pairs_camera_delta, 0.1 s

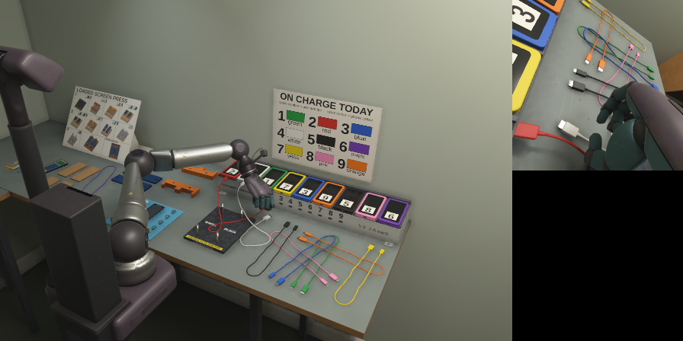R 25 141 1631, -1 87 49, 69 36 -63, 6, tips 17 32 107, 18 62 108, 6 44 74, -10 40 66, -22 39 60. Base. Camera 1802, 0 -87 -49

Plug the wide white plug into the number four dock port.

position x=+3 y=+20 z=+6 rotation rx=+0.0 ry=+0.1 rz=-0.1 grip=-1 thumb thumb_x=+0 thumb_y=+0 thumb_z=+0 index index_x=+0 index_y=+0 index_z=+0 middle middle_x=+0 middle_y=+0 middle_z=+0 little little_x=+1 little_y=+0 little_z=-1
